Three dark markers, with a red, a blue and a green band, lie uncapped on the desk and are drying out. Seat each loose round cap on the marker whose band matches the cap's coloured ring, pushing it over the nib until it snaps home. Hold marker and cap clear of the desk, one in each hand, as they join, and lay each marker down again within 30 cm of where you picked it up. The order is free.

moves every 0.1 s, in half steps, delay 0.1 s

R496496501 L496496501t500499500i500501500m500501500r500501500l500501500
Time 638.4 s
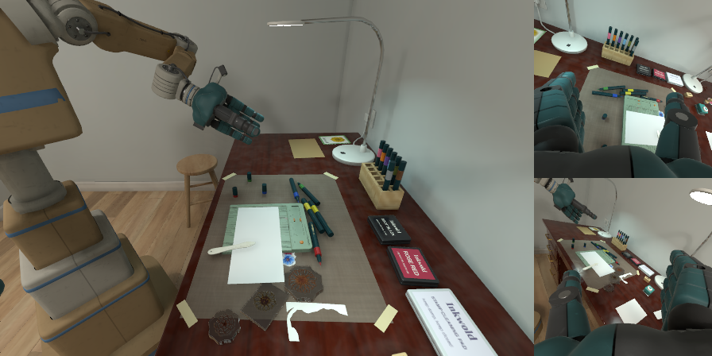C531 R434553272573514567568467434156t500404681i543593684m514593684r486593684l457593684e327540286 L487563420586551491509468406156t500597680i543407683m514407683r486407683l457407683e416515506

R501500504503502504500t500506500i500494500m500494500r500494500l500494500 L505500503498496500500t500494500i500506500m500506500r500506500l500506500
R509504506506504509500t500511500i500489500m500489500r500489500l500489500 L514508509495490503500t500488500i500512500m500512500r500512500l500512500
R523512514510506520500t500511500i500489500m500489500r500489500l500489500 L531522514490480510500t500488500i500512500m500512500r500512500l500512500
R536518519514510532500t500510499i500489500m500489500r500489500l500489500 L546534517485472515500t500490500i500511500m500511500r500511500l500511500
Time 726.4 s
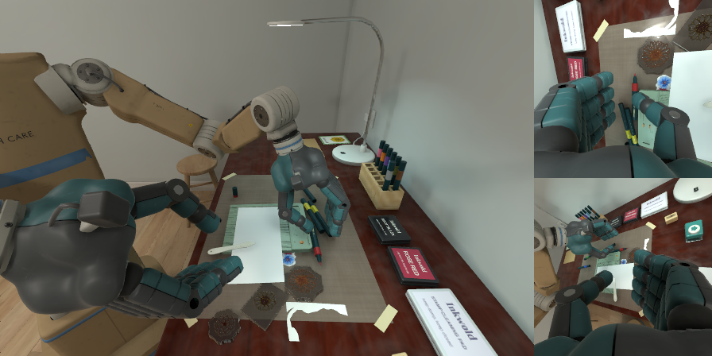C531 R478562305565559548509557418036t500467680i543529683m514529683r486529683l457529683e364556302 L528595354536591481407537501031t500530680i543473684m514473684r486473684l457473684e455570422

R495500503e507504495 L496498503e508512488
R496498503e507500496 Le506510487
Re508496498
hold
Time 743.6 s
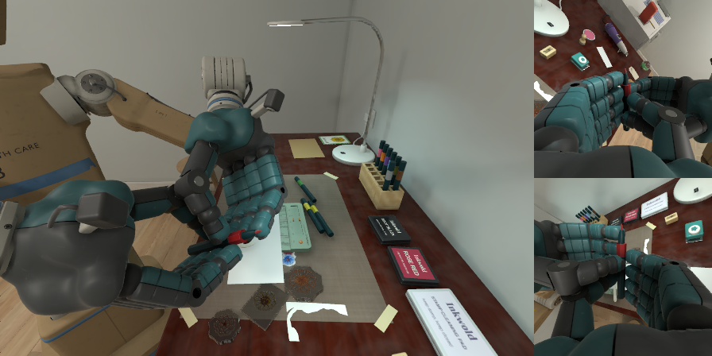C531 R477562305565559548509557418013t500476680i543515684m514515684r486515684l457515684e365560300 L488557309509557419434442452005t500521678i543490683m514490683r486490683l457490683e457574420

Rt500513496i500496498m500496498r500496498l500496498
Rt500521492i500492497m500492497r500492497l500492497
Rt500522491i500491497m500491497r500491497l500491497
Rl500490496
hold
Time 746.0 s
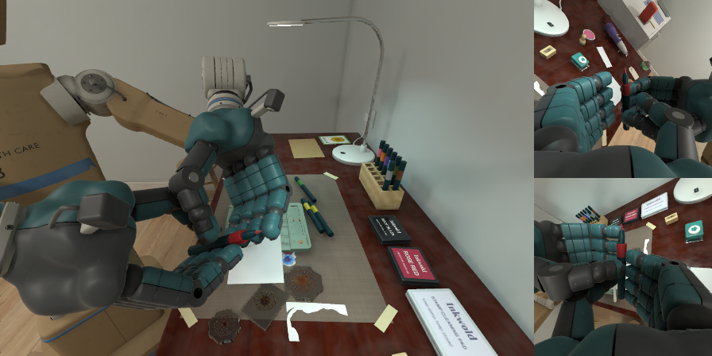C531 R478563305565559548509557418010t500479679i543514683m514514683r486514683l457514683e365560300 L488557309509557419434442452042t500538680i543470683m514470683r486470683l457470683e457573420

hold
L496494503
L498488509
L497482517t500501500
L498472529
L498466539t500499500
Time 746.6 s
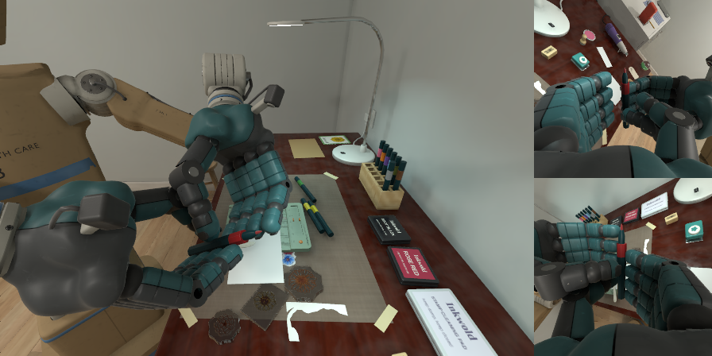C531 R478563305565559548509557418010t500479679i543514683m514514683r486514683l457514683e365560300 L488555311509557419434442452042t500538680i543470683m514470683r486470683l457470683e458572422

L496464542t500497500
L495468536t500496500
L494478524t500496500
L496488511
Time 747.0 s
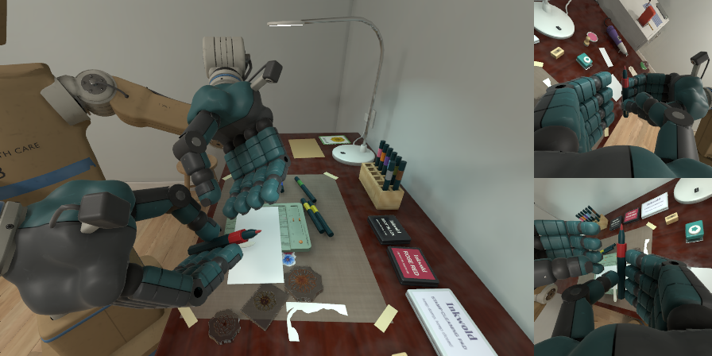C531 R478562305565559548509557418010t500479679i543514683m514514683r486514683l457514683e365560300 L488548320510557418434442452040t500536680i543470683m514470683r486470683l457470683e461564432

L497492505
hold
hold
L496496501
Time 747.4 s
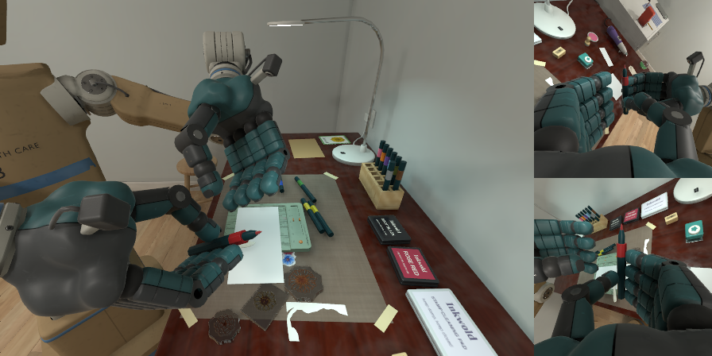C531 R478563305565559548509557418010t500479679i543514683m514514683r486514683l457514683e365560300 L487547321509557418434442452038t500534680i543470683m514470683r486470683l457470683e461564433

hold
R494486501t500519492i500490496m500490496r500490496e504476499 L496486501e498498488
R495468503e502458502 L496468501e495482487
R495450503e502440502 L495450503e495466485
R495444503e502432502 L495442503e497462482
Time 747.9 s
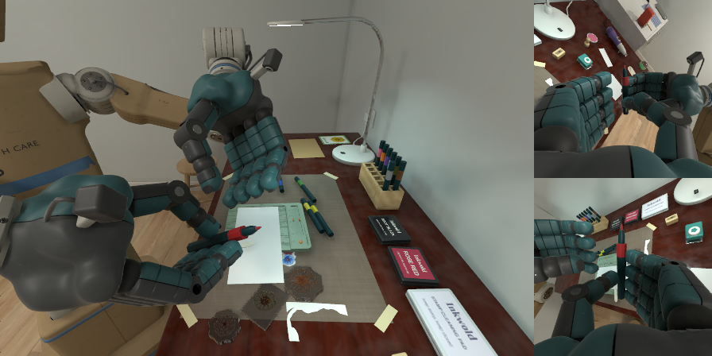C531 R478560305565559548509557419010t500479679i543514683m514514683r486514683l457514683e365557300 L488544321509557418434442452038t500534680i543470683m514470683r486470683l457470683e461561433

R496450501e502434502 L496448501e496464480
R496454499e502438502 L500456498e495468483
R496460499e500442502 L500460500e493470485
R496460501e501442504 L498462500e493470487
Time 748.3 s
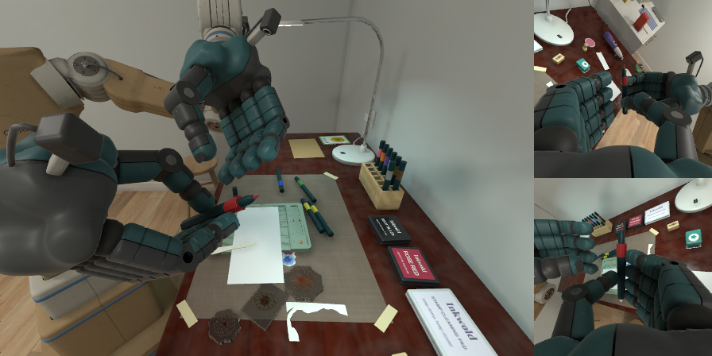C531 R478549305565559548509557418010t500479679i543514683m514514683r486514683l457514683e365545301 L487534321509557418434442452038t500534680i543470683m514470683r486470683l457470683e461552432

R495470503e501448504 L496470501e492476489
Re501466504 Le492490489
R494498501
hold
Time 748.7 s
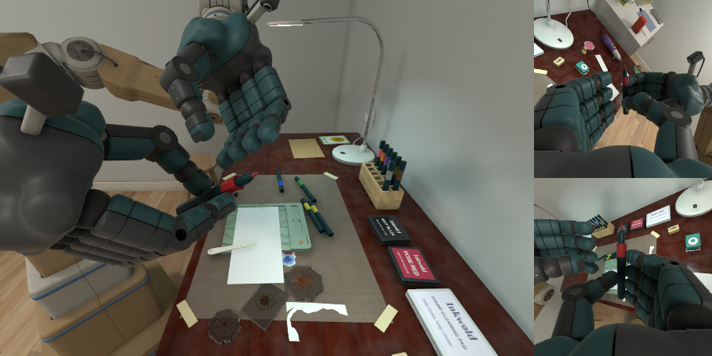C531 R478543305565559548509557418010t500479679i543514683m514514683r486514683l457514683e364538302 L487528321509557419434442452038t500534680i543470683m514470683r486470683l457470683e459546432

hold
hold
L499500515504498497500
L504510530507498495500
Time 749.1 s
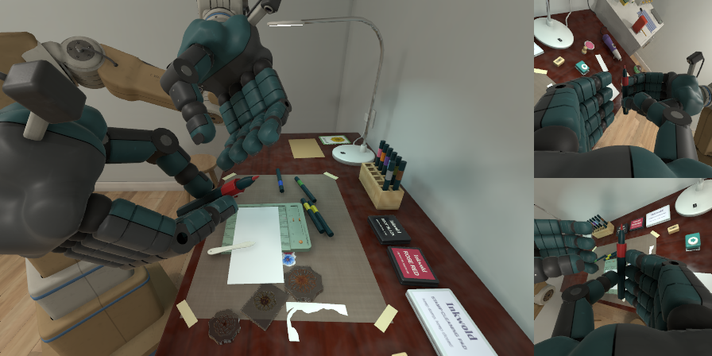C531 R478544305565559548509557418010t500479679i543514683m514514683r486514683l457514683e364538301 L488529321509557418434442452038t500534680i543470683m514470683r486470683l457470683e459546432

L508524551513496493500
L510538569518494490500
L505552587524494489500
L501562596529494490500
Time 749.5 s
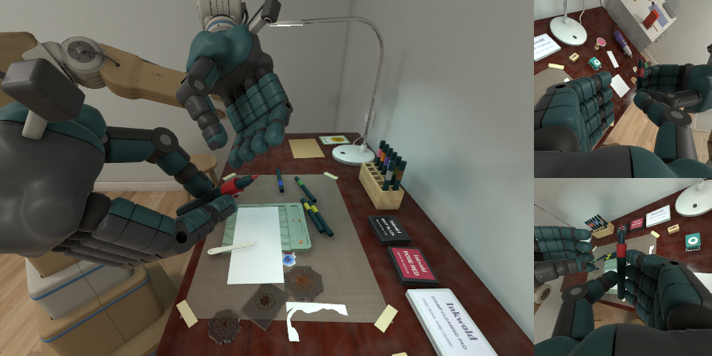C531 R478544305565559548509557418010t500479679i543514683m514514683r486514683l457514683e364538302 L490535331515564425433451445038t500534680i543470683m514470683r486470683l457470683e459544442

R494496501498498498500 L495568597533496491500
R496496501495496497500 L488574594533498493500
R496496499488490490500 L481578591534498495500
R494496501478482484500 L479578590535498499500
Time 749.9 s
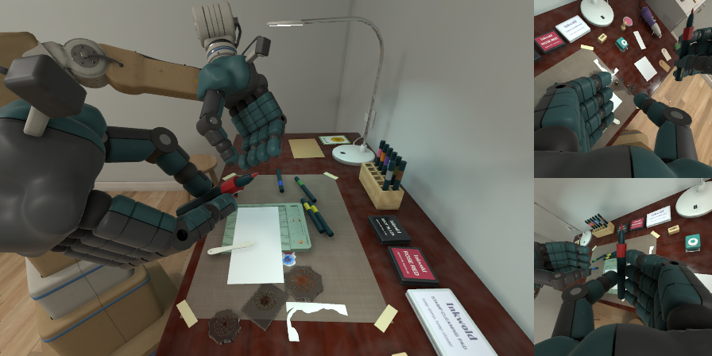C531 R478544305565559548511556418010t500479679i543514683m514514683r486514683l457514683e364538301 L489551352522578441432469433038t500534680i543470683m514470683r486470683l457470683e455539461

R494496501469472478500 L477578588533498502500
R496496501462464471500 L473580589531498504500
R496496501457460466500 L473576589530498506500
R494496501455458466500 L471574589530498508500
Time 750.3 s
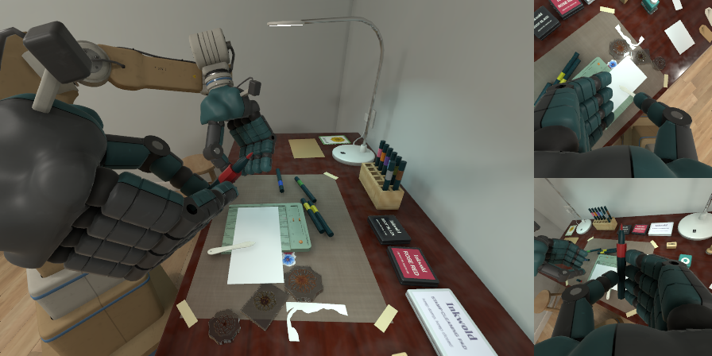C531 R478544305565559549541528413010t500479679i543514683m514514683r486514683l457514683e364538301 L484572374522591465433488426038t500534680i543470683m514470683r486470683l457470683e449534476

R494496501453458467500 L470574594531496510500
R496496501452458465500 L470570596531494510500
R496496501452458465500 L468566598531494510500
R494496501455458466500 L466562598529494511500
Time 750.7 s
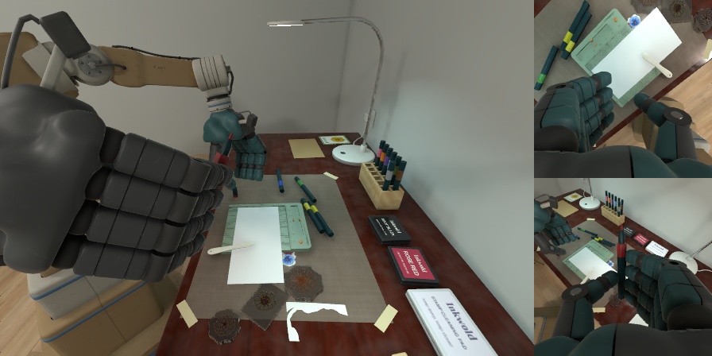C531 R478544305565559548569483429010t500479679i543514683m514514683r486514683l457514683e364537301 L478589395516598486436500423038t500534680i543470683m514470683r486470683l457470683e443532484

R494496501457462470500 L468554596526492509500
R496496501464468472500 L472544587524492509500
R496496501473474479500 L477530568518494509500
R496498501481482485500t500518493l500489496 L483518546513496506500
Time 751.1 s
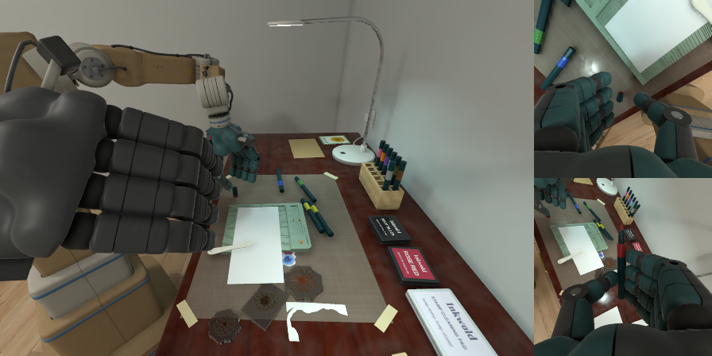C531 R478543305565559548576452457010t500479679i543514683m514514683r486514683l457514683e364537301 L472601413510599503440509421038t500534680i543470683m514470683r486470683l457470683e440530489

L491506526
R494496501498498498500 L494498511
L497494505502500500500
hold
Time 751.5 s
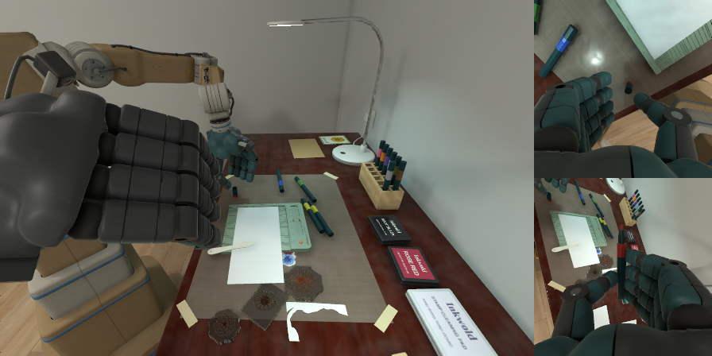C531 R478544305564559549576443468010t500479679i543514683m514514683r486514683l457514683e364537301 L470604419508599509441512420038t500534680i543470683m514470683r486470683l457470683e438528491

hold
hold
L498502498i500499500m500499500r500499500l500499500
R496496501500500498500 L497510496t500494499i500501500m500501500r500501500l500501500
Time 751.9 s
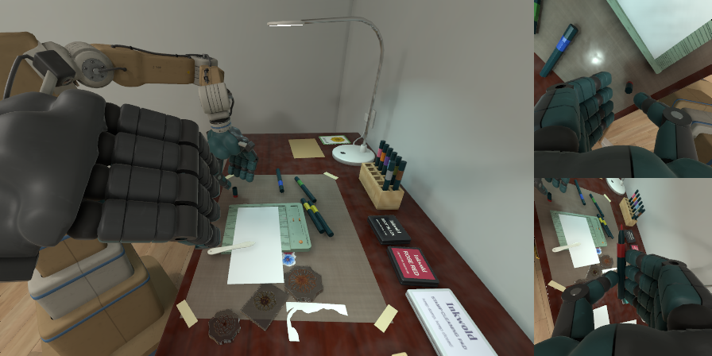C531 R478544305564559549576444468010t500479679i543514683m514514683r486514683l457514683e364537301 L470604419507599510441513420038t500534680i543470683m514470683r486470683l457470683e438530491

L497520495t500498500
L497528496500498500500t500496499
L497532496t500488497i500505499m500505499r500505499l500505499
L496528499t500499500i500499500m500499500r500499500l500499500
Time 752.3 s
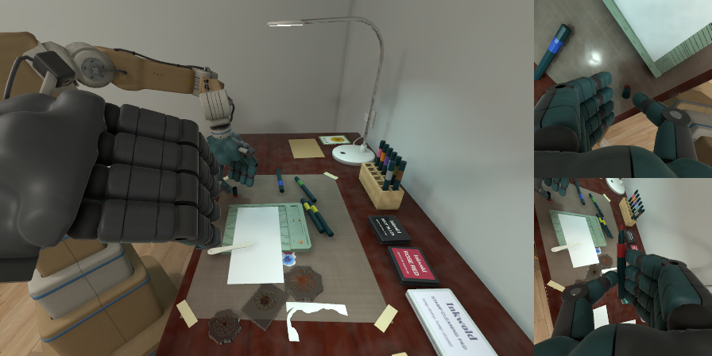C531 R478544305565559548576443468010t500479679i543514683m514514683r486514683l457514683e364537301 L470609418507599510441512420035t500531680i543471683m514471683r486471683l457471683e436542489

L496520501t500493499i500503500m500503500r500503500l500503500
L496510503t500504502i500500501m500500501r500500501l500500501
Lt500499500i500501500m500501500r500501500l500501500
Lt500504501
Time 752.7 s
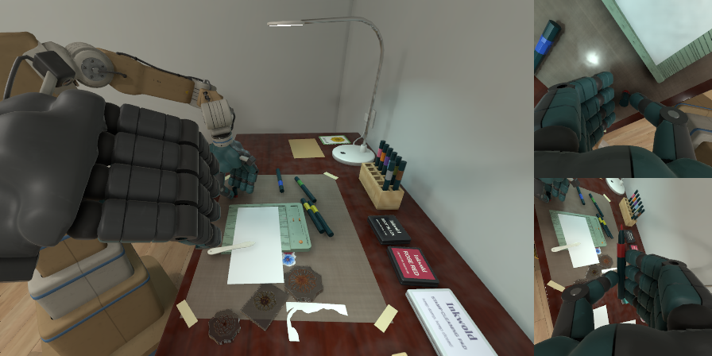C531 R478543305565559548576443468010t500479679i543514683m514514683r486514683l457514683e364537301 L470615418507599510441512420027t500526679i543473683m514473683r486473683l457473683e433551488

hold
L498496500i500500501m500500501r500500501l500500501
hold
Lt500498500i500501500m500501500r500501500l500501500
Lt500496501i500505500m500505500r500505500l500505500
L496496503498500498500i500506500m500506500r500506500l500506500
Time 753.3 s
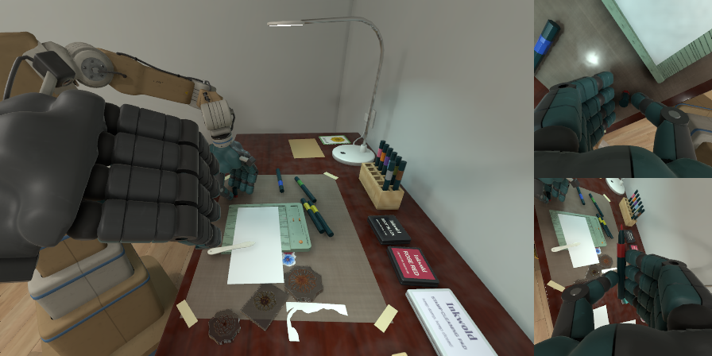C531 R478544305565559548576443468010t500479679i543514683m514514683r486514683l457514683e364537301 L470615418507599510441512420030t500529680i543473684m514473684r486473684l457473684e433551488

Lt500496500
Lt500495500i500505500m500505500r500505500l500505500
Lt500495500i500505500m500505500r500505500l500505500
Lt500495500i500505500m500505500r500505500l500505500
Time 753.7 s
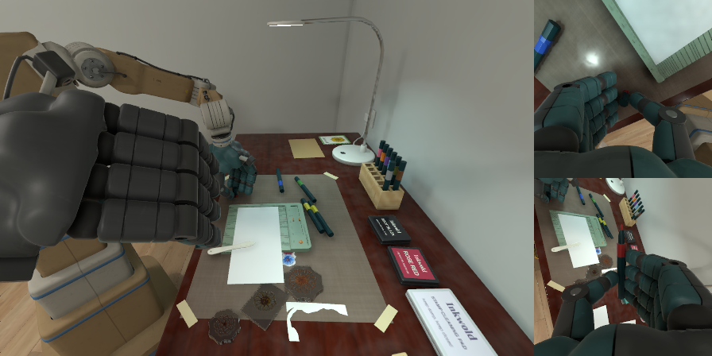C531 R478543305565559549576443468010t500479679i543514683m514514683r486514683l457514683e364537301 L470615418508599509441512420020t500525680i543479684m514479684r486479684l457479684e433550489

Lt500495500i500505500m500505500r500505500l500505500
Lt500495500i500505500m500505500r500505500l500505500
Lt500500501i500505500m500501500r500505500l500505500
Lt500501500i500506500m500499500r500506500l500506500
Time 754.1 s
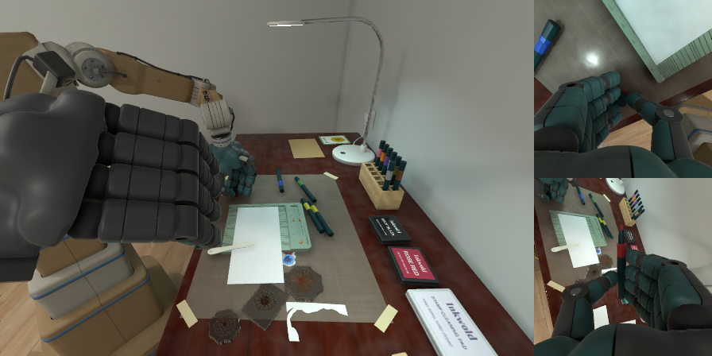C531 R478543305565559549576443468010t500479679i543514683m514514683r486514683l457514683e364537301 L470615418508599509441512420010t500520681i543485684m514485684r486485684l457485684e433550489

Li500506500r500506500l500506500
Li500506499r500506499l500506499
Lt500489496i500504498m500503498r500504498l500504498
Lt500480492i500507497m500506497r500507497l500507497
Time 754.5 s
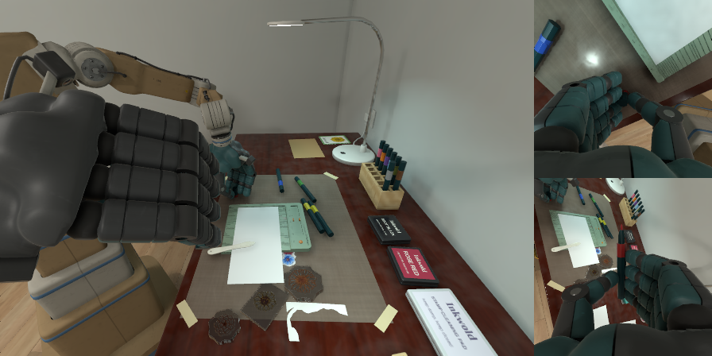C531 R478544305565559549576443468010t500479679i543514683m514514683r486514683l457514683e364537301 L470615418508599509441512420009t500522681i543488684m514488684r486488684l457488684e433549489

L498490502t500474489i500509496m500509496r500509496l500509496
L498480502
L496462501t500478490r500509496l500509496
L496450501t500481491i500509496m500510496r500510496l500509496
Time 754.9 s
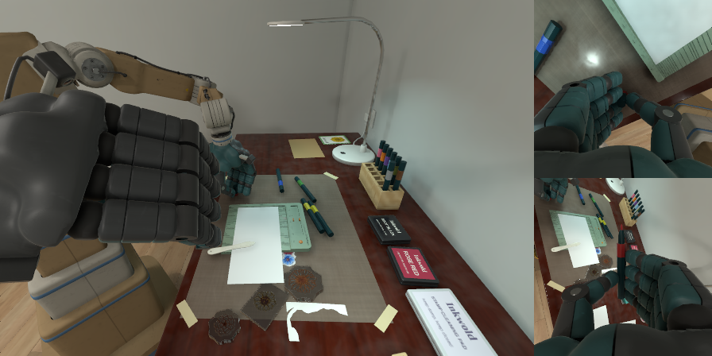C531 R478544305565559549576443468010t500479679i543514683m514514683r486514683l457514683e364537301 L470613418507599509441512420002t500516679i543489683m514489684r486489683l457489683e434547489

L498454502
L496470503
L496484503
hold
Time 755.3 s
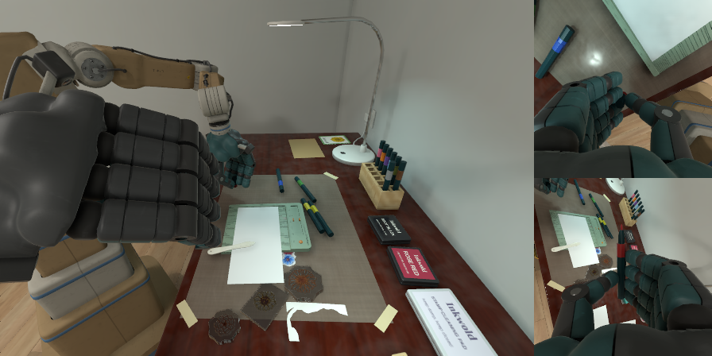C531 R478543305565559549576443468010t500479679i543514683m514514683r486514683l457514683e364537301 L470605418508599509441512420002t500516679i543489683m514489684r486489683l457489683e438534490

hold
hold
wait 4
L500488492498502498500
L504478477493502497500
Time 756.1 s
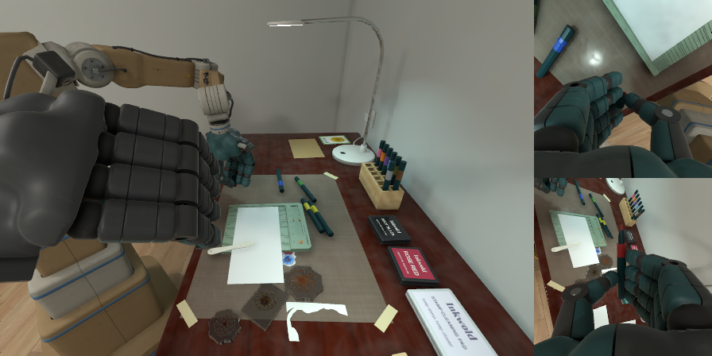C531 R478544305565559549576443468010t500479679i543514683m514514683r486514683l457514683e364537301 L470605418508599509441512420002t500516679i543489683m514489684r486489683l457489683e438533490

L507462454489502494500
L512448435482504491500
L513434420478506490500
L513424412475504489500
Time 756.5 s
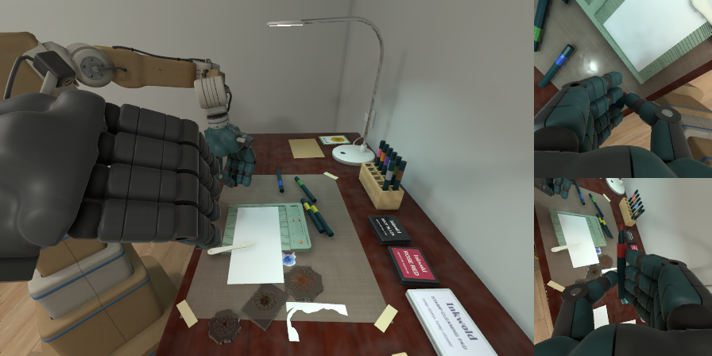C531 R478544305565559548576443468010t500479679i543514683m514514683r486514683l457514683e364537301 L472598408511599500440507420002t500516679i543489683m514489684r486489683l457489683e441533487

L512418408473504489500
L511416410472504491500t500482492m500511495r500511495
Rt500517494l500489495 L507412413470504492500
L506410415470502492500
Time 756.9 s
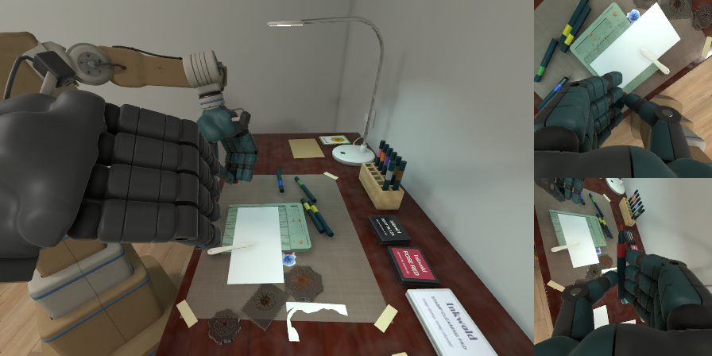C531 R478544305565559548576443468010t500479679i543514683m514514683r486514683l457514683e364537301 L476579385519596479437495422002t500516679i543489683m514489683r486489683l457489683e448533478

L504406418470502494500
L503404422471502496500
L501400424469502496500
L498398427467502498500
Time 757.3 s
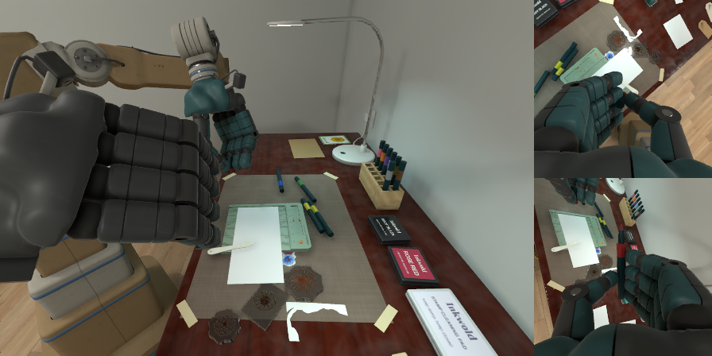C531 R478544305565559548576443468010t500478679i543514683m514514683r486514683l457514683e364537301 L477561369522589461436483425002t500516679i543489683m514489683r486489683l457489683e452532471

L496396429467500500500
L495394434470500502500
L492398438470500502500
L491404443470500504500
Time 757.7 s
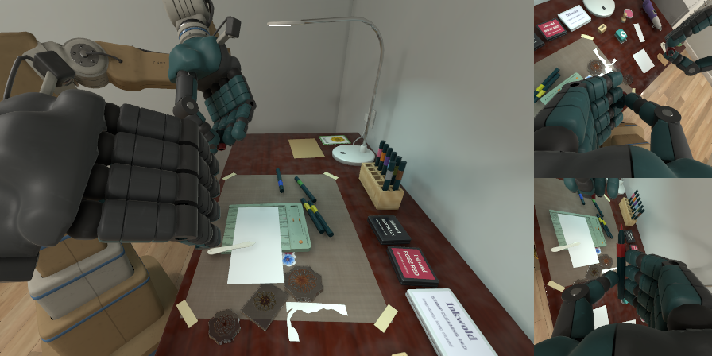C531 R478544305565559548576443468010t500478679i543514683m514514683r486514683l457514683e364537301 L477539353522578442436467431002t500516679i543489683m514489683r486489683l457489683e457530461

L490428449476502505500
L493452454482502503500
L496480460488500502500
L500500467
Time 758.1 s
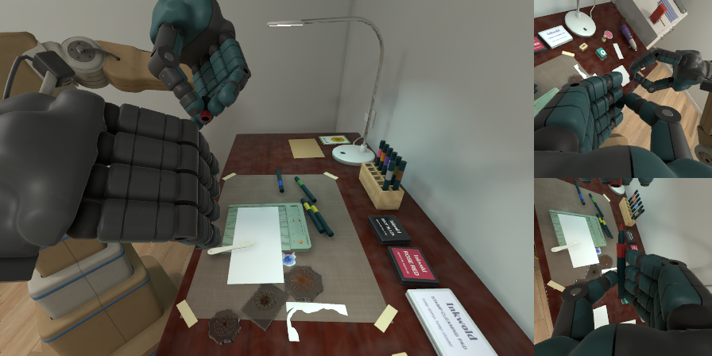C531 R478544305565559548576443468010t500478679i543514683m514514683r486514683l457514683e364537301 L476522340519567428437453439002t500516679i543489683m514489683r486489683l457489683e461532448

L498506478
L497504486
L497500495
L496498499
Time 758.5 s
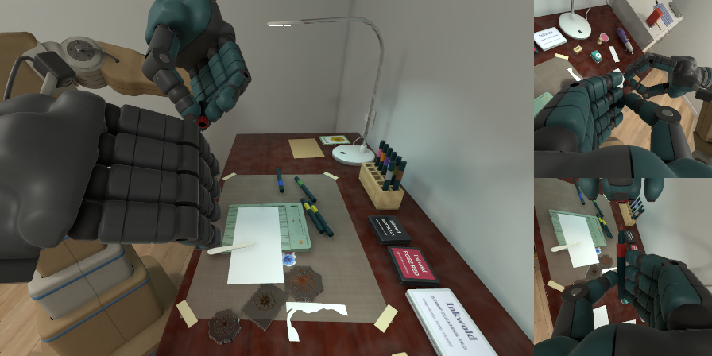C531 R478544304565559548576443468010t500478679i543514683m514514683r486514683l457514683e364537301 L476524335519567428437452439002t500516679i543489683m514489683r486489683l457489683e461536442

hold
Lt500483493r500512494
hold
hold
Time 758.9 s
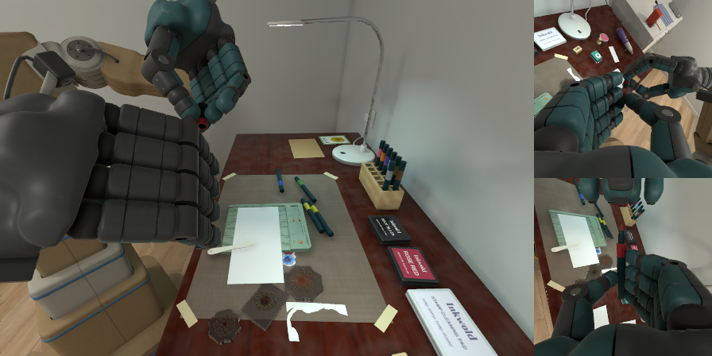C531 R478544305565559548576443468010t500478679i543514683m514514683r486514683l457514683e364537301 L476524335519566428437452439002t500517679i543489683m514489683r486489683l457489683e461537442

L498498498
L497502495
L496502493
L496502491
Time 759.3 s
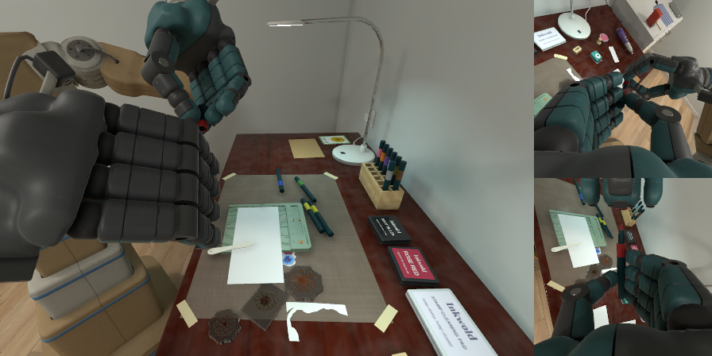C531 R478543305565559548576443468010t500478679i543514683m514514683r486514683l457514683e364537301 L476525334519566428437452439002t500517679i543489683m514489683r486489683l457489683e461538441

L497500495
L498498498
hold
hold
hold
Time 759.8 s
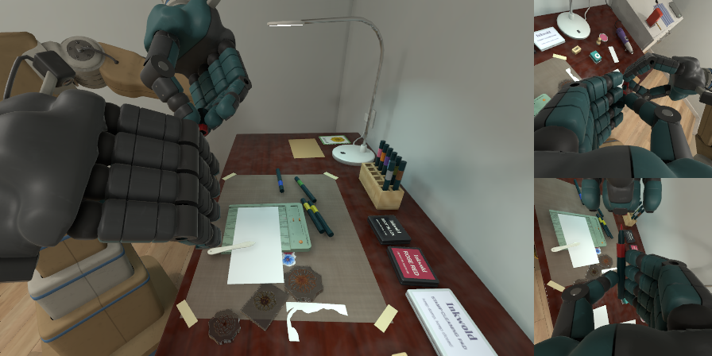C531 R478544305565559549576443468010t500478679i543514683m514514683r486514683l457514683e364537301 L476526333519566428437452439002t500517679i543489683m514489683r486489683l457489683e461539439

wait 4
L496496499
hold
L496496501
hold
L496498501
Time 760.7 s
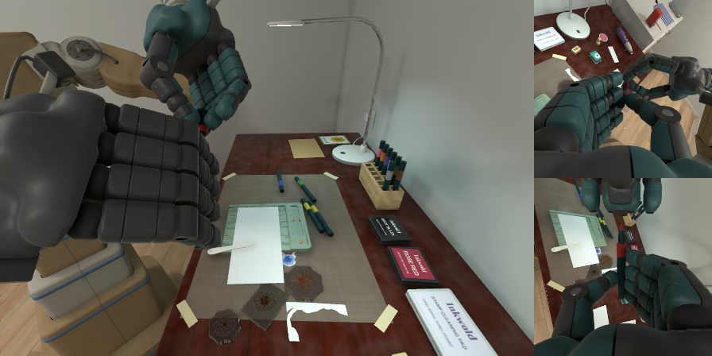C531 R478544305565559549576443468010t500478679i543514683m514514683r486514683l457514683e364537301 L476526333519566428437452439002t500517679i543489683m514489683r486489683l457489683e461540438

L498500498
L498504492
L497508486
L498510482
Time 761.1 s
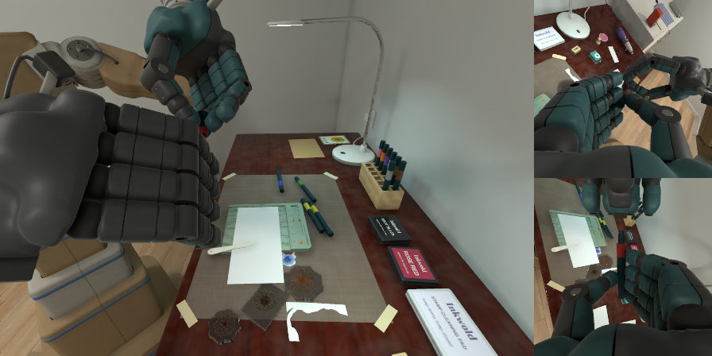C531 R478543305565559548576443468010t500478679i543514683m514514683r486514683l457514683e364537301 L476527332519566428437452439002t500517679i543489683m514489683r486489683l457489683e461541437

L498510482
L498510482
L498510482
L498510482
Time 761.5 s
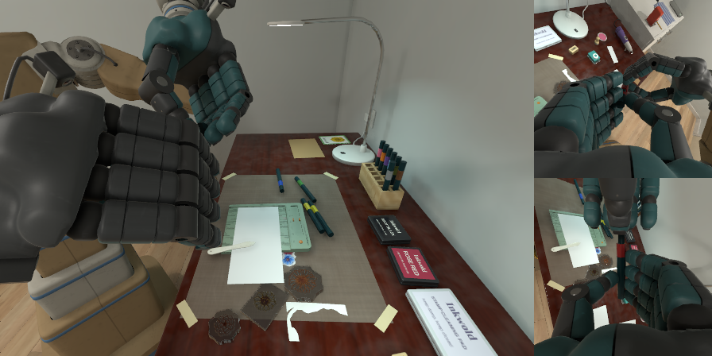C531 R478544304565559548576443468010t500478679i543514683m514514683r486514683l457514683e364537301 L477530328519566428437452439002t500517679i543489683m514489683r486489683l457489683e459546431

L498508482
L497508482
L497508482498500500500
L497506484
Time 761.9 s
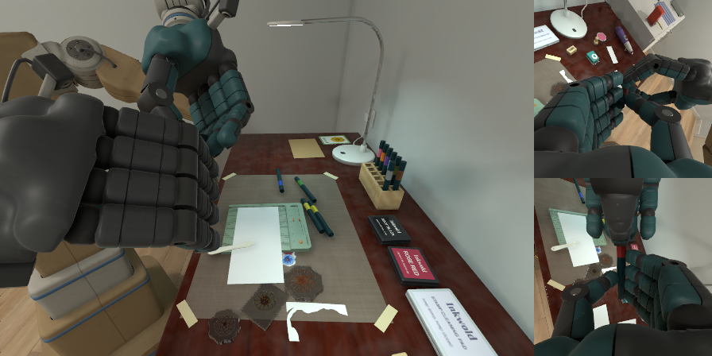C531 R478544303565559548576443468010t500478679i543514683m514514683r486514683l457514683e364538301 L477533324519567428437452439002t500517679i543489683m514489683r486489683l457489683e458550425

L498504488
Lt500484494r500513494
hold
hold
L497498496
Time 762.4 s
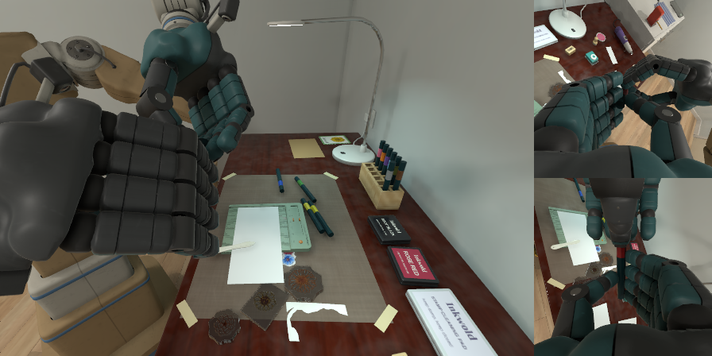C531 R478545303565559548576443467010t500478679i543514683m514514683r486514683l457514683e363538301 L477534323519566428437452439001t500517679i543489683m514489683r486489683l457489683e457551425

L496494503
L494490511
L495488515
L494488511500500500500
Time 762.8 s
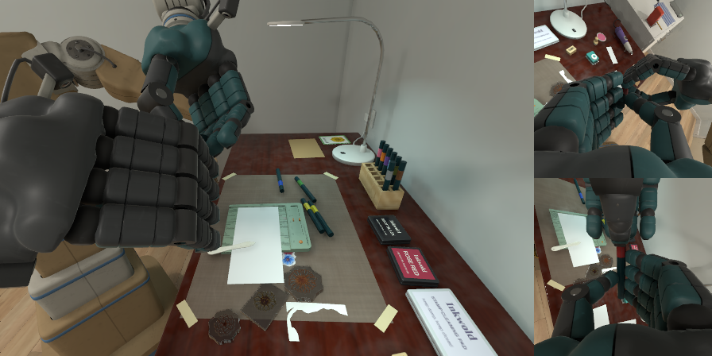C531 R478544304565559549576443468010t500478679i543514683m514514683r486514683l457514683e364537301 L477532325519566427437451439002t500517679i543489683m514489683r486489683l457489683e458549427

hold
hold
hold
L496494503
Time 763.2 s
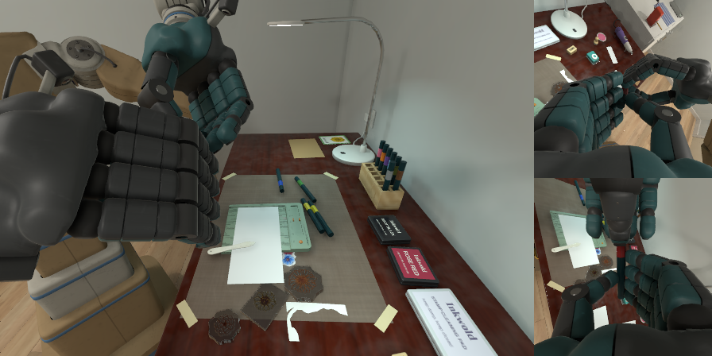C531 R478543305565558549576443468010t500478679i543514683m514514683r486514683l457514683e364537301 L477532325519566427437451439002t500517680i543489683m514489683r486489683l457489683e459548428

hold
Lt500487495i500506497m500508496r500510495l500506497
Lt500496499i500502499m500503499r500503499l500502499
L496496501t500501500i500499500m500499500r500499500l500499500
L496498499t500501500i500499500m500499500r500499500l500499500
R494498501 Lt500502500i500498500m500498500r500498500l500498500
L495490507t500502500i500498500m500498500r500498500l500498500
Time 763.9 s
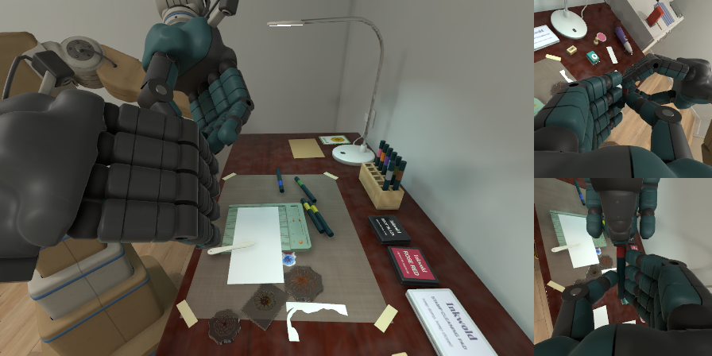C531 R478544305565559549576443468010t500478679i543514683m514514683r486514683l457514683e364538301 L477532325519566427437451439006t500519680i543487683m514487683r486487683l457487683e458548428

R496496503500502502500 L495484517t500506500i500493500m500493500r500493500l500493500
R496496503510508508500 L495480525t500512500i500488500m500489499r500489499l500488500
R495496503521518514500 L493480526i500488500m500486499r500485499l500488500
R494496501536534528500 L493484518m500485499r500491500
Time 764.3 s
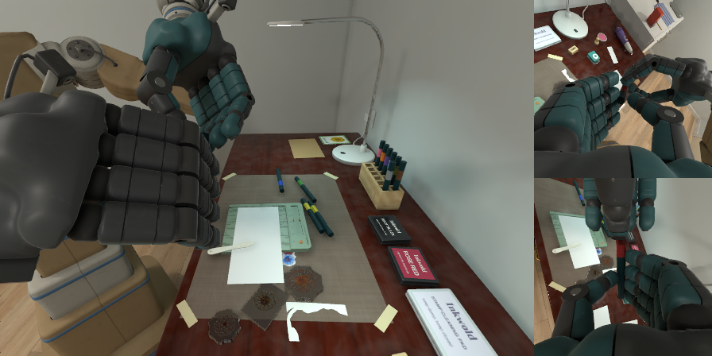C531 R478544305564559549576446464010t500478680i543514683m514514683r486514683l457514683e364537301 L477530328519566428437451439017t500524680i543480684m514480684r486480684l457480684e459545432

R494496501550546539500 L497490507t500504500i500496500m500494500l500496500
R496496501559554543500 L506496491496504501500m500498500
R496498501562558547500 L516500478493506504500m500500501
R494496501565558548500 L528504466491506504500m500501500
